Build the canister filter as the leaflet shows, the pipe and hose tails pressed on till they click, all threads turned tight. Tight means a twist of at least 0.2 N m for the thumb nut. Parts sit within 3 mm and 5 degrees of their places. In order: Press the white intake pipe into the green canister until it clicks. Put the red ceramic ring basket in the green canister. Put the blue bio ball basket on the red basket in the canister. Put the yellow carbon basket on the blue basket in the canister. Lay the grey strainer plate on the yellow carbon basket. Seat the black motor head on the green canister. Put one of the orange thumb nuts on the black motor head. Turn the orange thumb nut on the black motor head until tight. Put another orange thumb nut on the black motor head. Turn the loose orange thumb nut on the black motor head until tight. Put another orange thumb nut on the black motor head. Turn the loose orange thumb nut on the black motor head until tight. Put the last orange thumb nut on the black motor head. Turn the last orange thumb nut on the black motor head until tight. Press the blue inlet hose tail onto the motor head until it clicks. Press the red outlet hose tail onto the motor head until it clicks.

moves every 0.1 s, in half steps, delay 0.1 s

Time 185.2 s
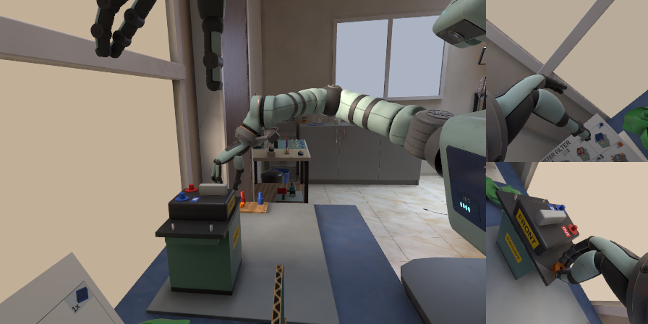C513 R489553424501600500400501490014t513526605i520552605m506552604e566504478 L482492319466594505593534487081t513510603i518411604m503410605e557482253

R500504500500618500500
R500504500502618499500m500502503
R502504499504618499500m500503503
R503502501504618501500
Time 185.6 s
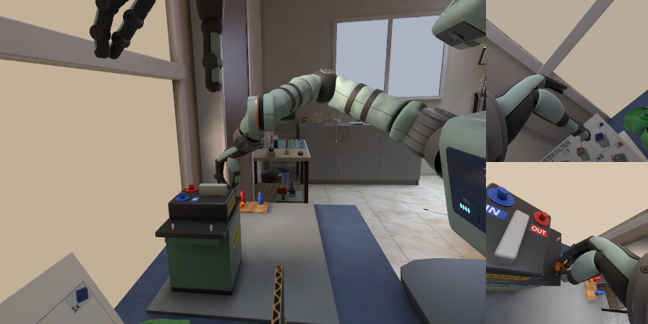C513 R488553424501600498430502571013t513526605i520553605m505551604e555493462 L482492319466594505593534486081t513510603i518411604m503410605e557482253

R503498501503602501500m500504503
R503492501501520502500m500505504
R503488503501432502500
R506490506501394502500m501504502
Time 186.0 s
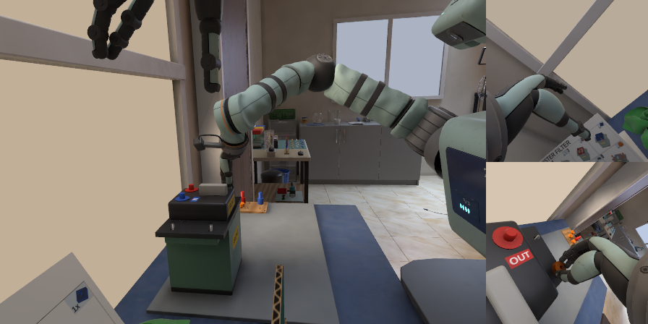C513 R488553423501600499479501598014t513526605i520554606m505552606e549487447 L482492318467594505593534487081t513510603i518411604m503410605e557482253

R506494504499384503500m501502500
R503496503499382503500m500498498
R501496502499384503500e552552584
R501496502499384503500
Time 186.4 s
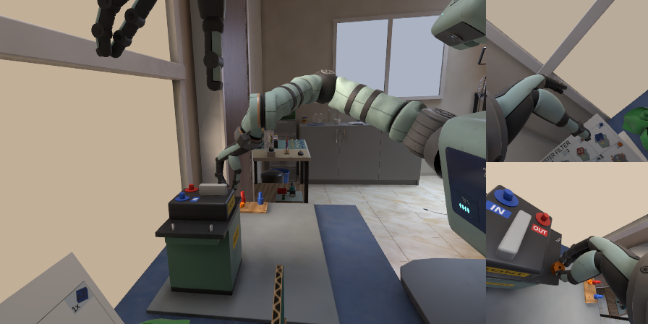C513 R489552424501600499408502539015t513526605i520553605m506554607e562499473 L482492319466594505593534486081t513510603i518411604m503410605e557482253

R501496502499382503500m500499499
R501502504499382503500
R501508502499392503500
R499504503497434503500
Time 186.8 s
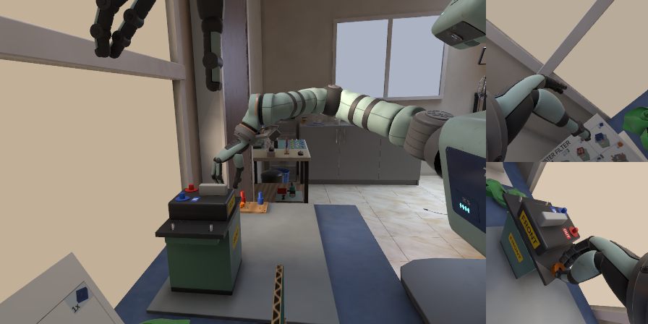C513 R489553424501600501407501463014t513526605i520553605m505553605e567506480 L482492319466594505593534487081t513510603i518411604m503410605e557482253

R500500500498476501500
R502500499500496500500
hold
R504500499500508500500m500502501
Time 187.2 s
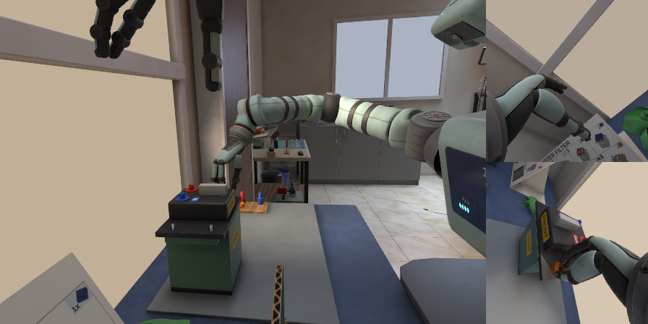C513 R489553425500600500422500438013t513526605i520553605m505552604e567510481 L482492319466594505593534486081t513510603i518411604m503410605e557482253

R504502499501550497500
R504504499501594497500
R504504499500612500500m500502502
R504506499500616500500
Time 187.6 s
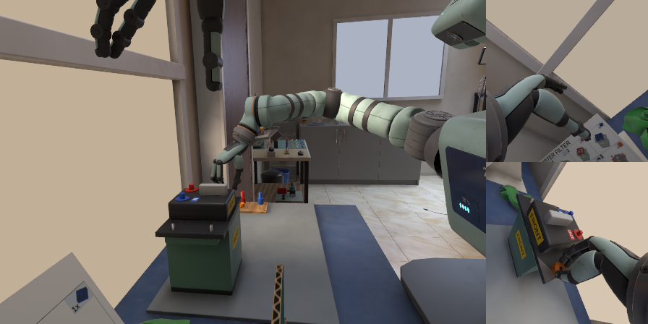C513 R489553424501600500405501469014t513526605i520553605m505553604e567506480 L482492319466594505593534487081t513510603i518411604m503410605e557482253

R502506499500618500500
R499506498502618499500e438448413
R499506498502618499500m501501502
R502504499502618499500
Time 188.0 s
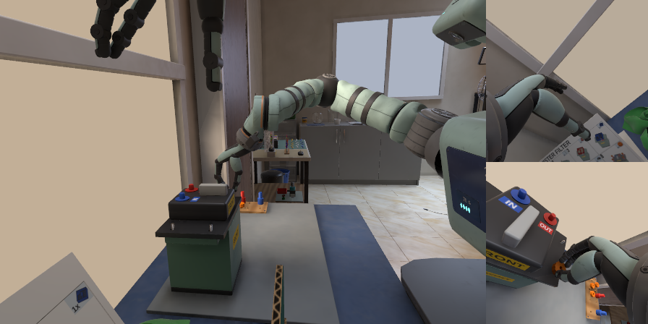C513 R489553424500600499416501554014t513526605i520552605m505552604e558496467 L482492319466594505593534487081t513510603i518411604m503410605e557482253

R502502499502618499500
R502500499502602499500m500502503
R502494499501520502500
R503490501501432502500
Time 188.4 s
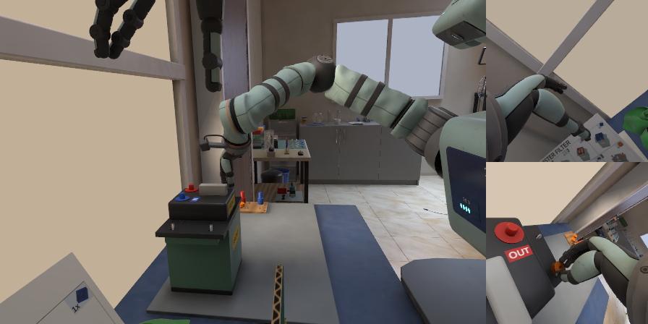C513 R489553424501600499484501599014t513526605i520553605m506552605e549487445 L482492318466594505593534487081t513510603i518411604m503410605e557482253

R504490505499392503500m500502501
R504492505499384503500
R503494503499382503500m500499498
R503496501499382503500
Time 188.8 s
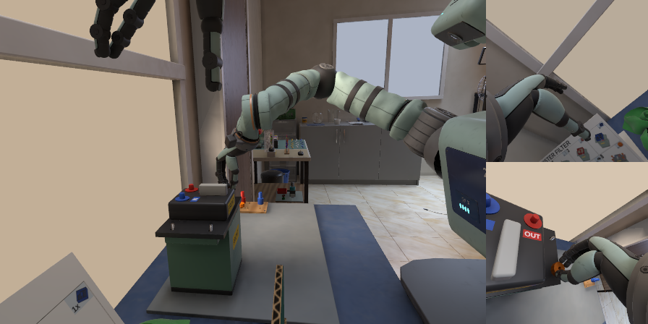C513 R489552424501600499426501568015t513526605i520553605m506554607e556493463 L482491319466594505593534486081t513510603i518411604m503410605e557482253

R503496501501382502500
R503498503501382502500
R501502504498382501500
R501506502496400501500e508538518
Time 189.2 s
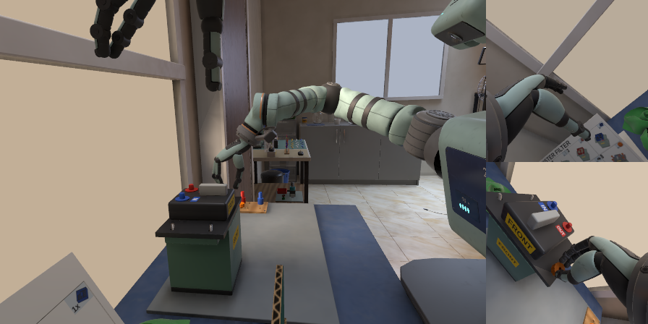C513 R489552424501600501403502474014t513526605i520553605m506553605e567507480 L482492319466594505593534487081t513510603i518411604m503410605e557482253

R501508502497482503500
R502506499500568500500
R503504497501608497500
R501504497500618500500
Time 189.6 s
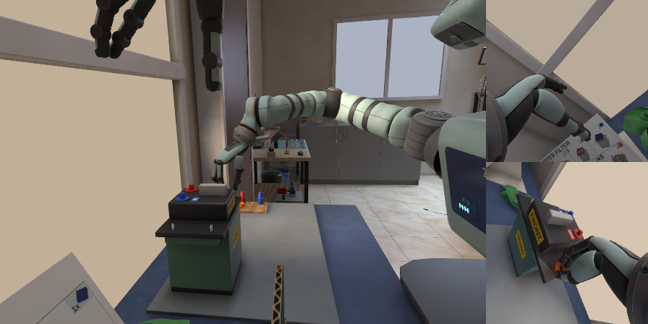C513 R489553424501600500402501479014t513526605i520553605m505552604e566503478 L482491319466594505593534487081t513510603i518411604m503410605e557482253

R500504500501620502500m500501502
R500504500500620500500
R500504500502618499500m500502502e441448402
R502504499502618499500
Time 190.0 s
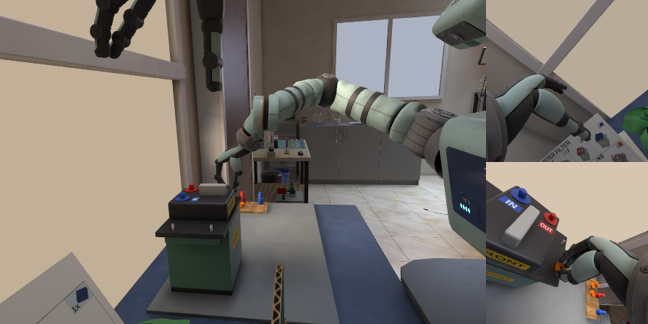C513 R489554424501600499422502563013t513526605i520553605m505550604e555493462 L482492319466594505593534487081t513510603i518411604m503410605e557482253

R502502499503618501500m500504503
R503498501503602501500m500504503
R503492501503520501500m500505503
R503488503501432502500
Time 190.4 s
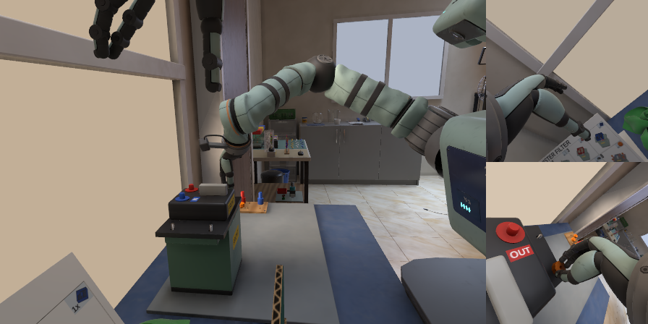C513 R489553424501600499484501599014t513526605i520553605m505551605e549487445 L482492318467594505593534487081t513510603i518411604m503410605e557482253

R504490507499392503500
R506492504499384503500m500501500
R503496503499384503500m500498499
R501496502499384503500m500497498
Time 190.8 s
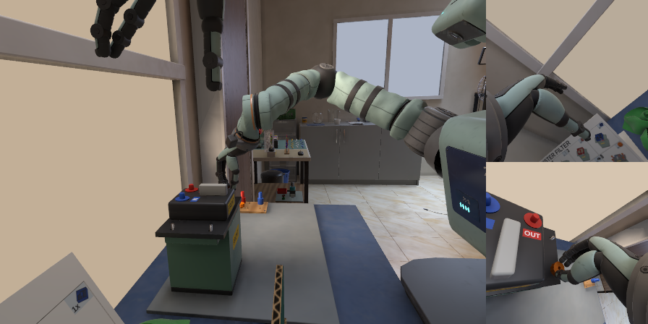C513 R489552424501600499419501558015t513526605i520553605m505555607e559496468 L483491319466594505593534486081t513510603i518411604m503410605e557482253

R501496502501384502500
R503498501500382500500
R503504501498384501500
R501508502497400503500
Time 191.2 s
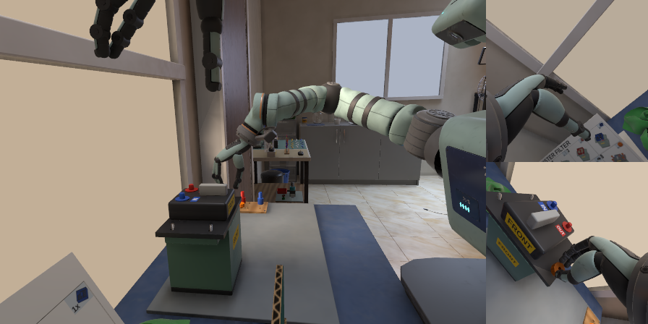C513 R489552424502600501401502485014t513526605i520553605m505553605e566504479 L482492319466594505593534487081t513510603i518411604m503410605e557482253

R499508503497482503500
R500506500500568500500e494470487 Le497500503
R503504497501608497500
R503504497499618498500m500502502
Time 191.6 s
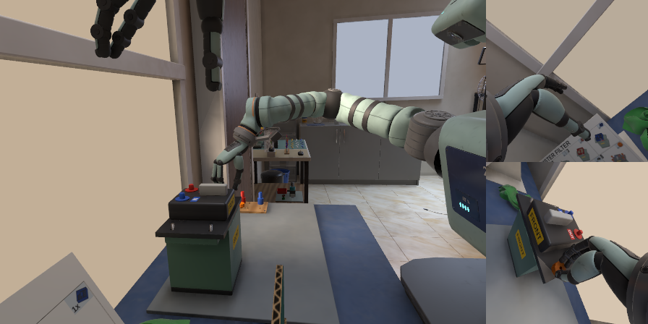C513 R489554425500600500405500469013t513526605i520552605m505552604e567506480 L482492319466594505593534487081t513510603i518411604m503410605e557482253

R500504500500620500500
R500504500501620502500
R500504500503618501500
R501504502502618499500e446452392
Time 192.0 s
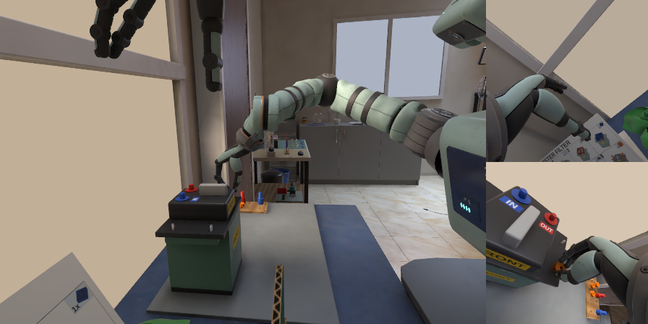C513 R489554424500600499416501554013t513526605i520553605m505551604e558496468 L482492319466594505593534487081t513510603i518411604m503410605e557482253

R501502502502618499500m500503503
R503498501502602499500m500504503
R503492501503520501500m500505503
R503490503501434502500
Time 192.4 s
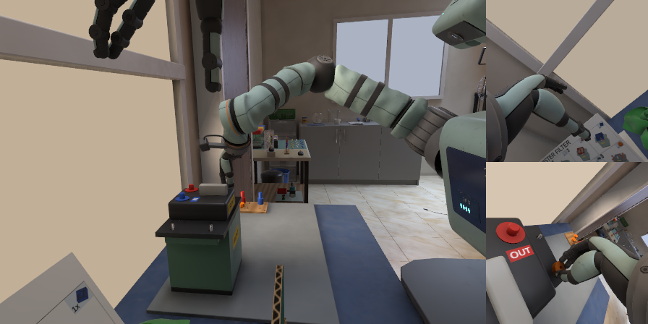C513 R489553424501600499483501599013t513526605i520553605m505551605e549487445 L482492318466594505593534487081t513510603i518411604m503410605e557482253

R506490504499394503500
R506492504499384503500
R503494503499382503500m500498499
R501496502501384502500m500498498
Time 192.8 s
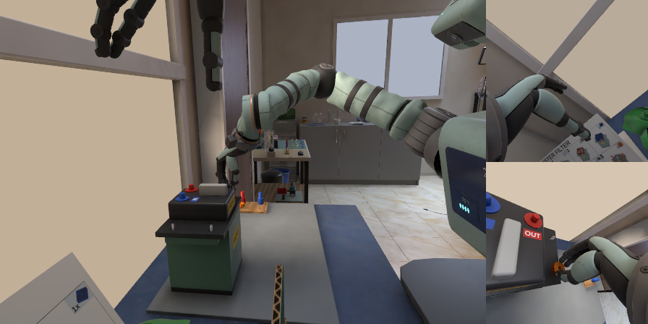C513 R489552424501600499426501567015t513526605i520553605m505555607e556493463 L482491319466594505593534486081t513510603i518411604m503410605e557482253

R501498502501384502500
R503498501498382501500m500499499
R503502503498384501500
R501508504497400503500e508538518
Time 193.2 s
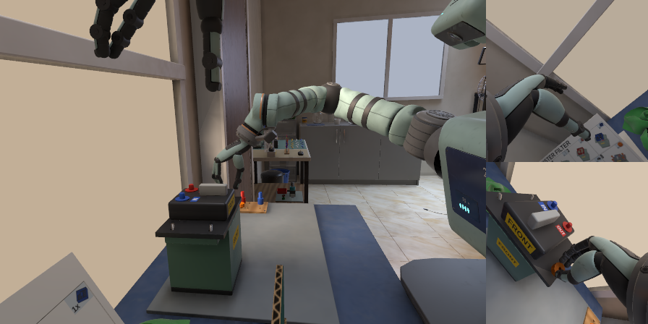C513 R489552424501600501401501485014t513526605i520553605m505553605e566504479 L482492319466594505593534487081t513510603i518411604m503410605e557482253

R498508501496482501500
R499506498500568500500
R503504497501608497500
R503504497500618500500
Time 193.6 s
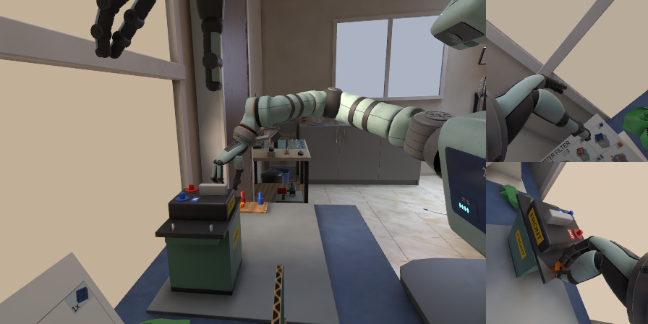C513 R489554425500600500405500469013t513526605i520553605m505552604e567506480 L482492319466594505593534487081t513510603i518411604m503410605e557482253

R500504500500620500500m500501502
R500504500500620500500
R500504500502618499500
R500504500502618499500
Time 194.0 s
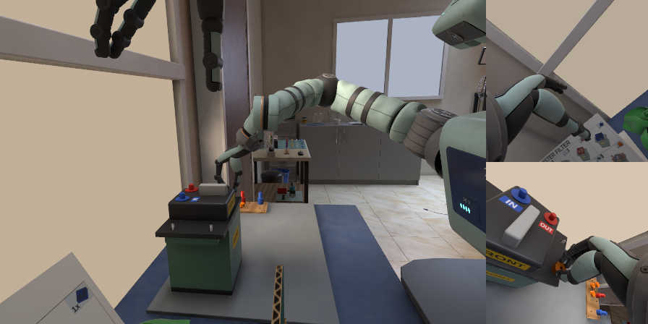C513 R489554424500600499422501563013t513526605i520553605m505551604e555494462 L482492319466594505593534487081t513510603i518411604m503410605e557482253

R502504499502618499500m501503503
R502504499504610501500m501504503e460468385
R502502499503570501500m501505503
R503502501501526502500
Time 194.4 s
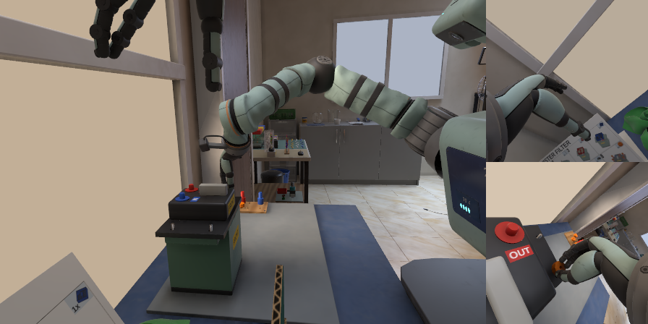C513 R489553424500600500492500600013t513526605i520553605m506551605e548486442 L482492318466594505593534487081t513510603i518411604m503410605e557482253

Rm500505503
hold
R503502501501492502500
R503496501500452500500m500506503
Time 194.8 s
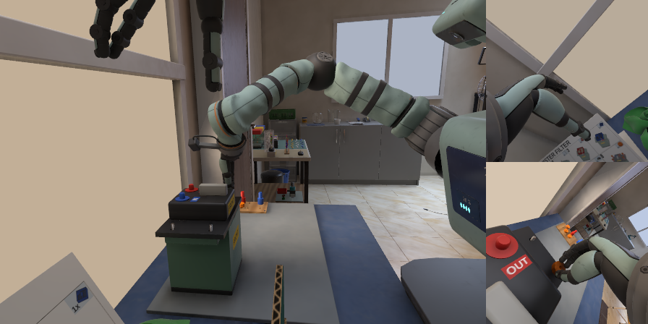C513 R489553424500600499497501600013t513526605i520553605m506551605e548486441 L482492319466594505593534487081t513510603i518411604m503410605e557482253

R503488503500408500500m500506503
R504488505499388503500i499498500
R504492505499384503500i500499500m500502500
R503494503499384503500m500497498
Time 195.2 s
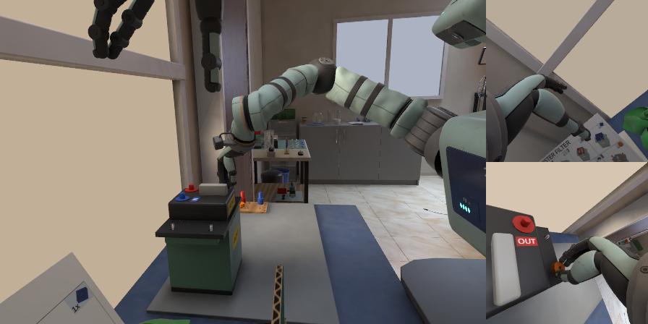C513 R489552424501600499442501582016t513526605i520553605m506556608e553489457 L482492318466594505593534487081t513510603i518411604m503410605e557482253

R503494501499384503500
R503496501499384503500i500501500m500497498
R501498504499382503500
R501504504499382503500
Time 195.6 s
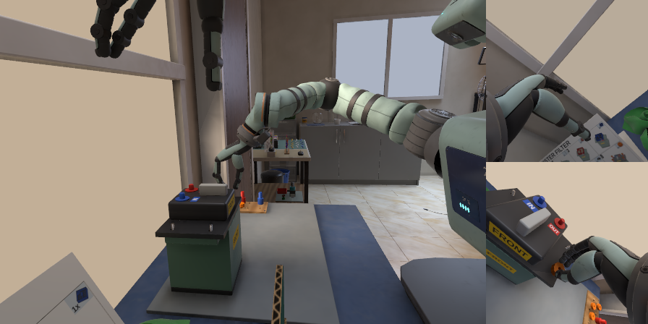C513 R489552424501600500400501507014t513526605i520552605m506554606e564501476 L482492319466594505593534486081t513510603i518411604m503410605e557482253

R501508502499400503500
R498508501498482501500
R499506498500570500500
R503504497502608499500
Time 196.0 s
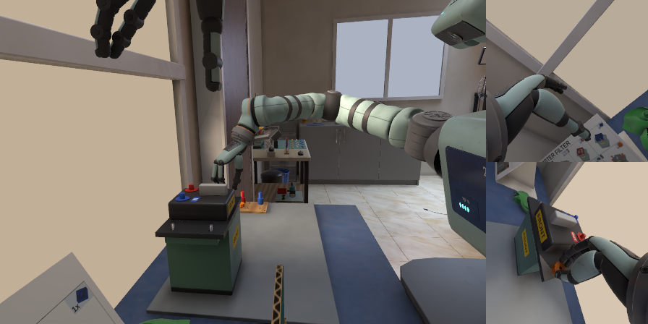C513 R489554425500600500412500452014t513526605i520553605m506552604e568508481 L482492319466594505593534486081t513510603i518411604m503410605e557482253

R503502497500618500500e464456455
R502504499500620500500m500500502
R500504500502618499500i500499500
R500504500502618499500
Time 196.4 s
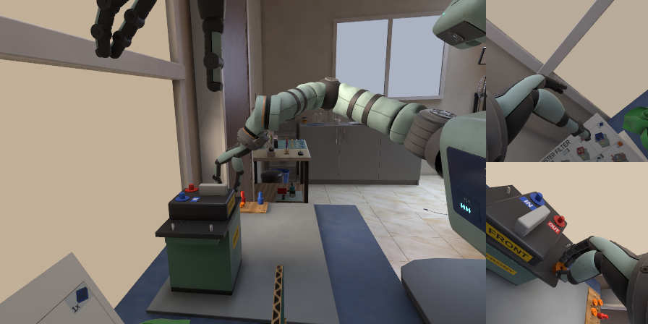C513 R489554424501600499406501534014t513526605i520553606m505553604e561499472 L482492319466594505593534487081t513510603i518411604m503410605e557482253

R501504502502618499500e446452392
R503502501502618499500
R502498499504602501500m500503503
R502492499503520501500
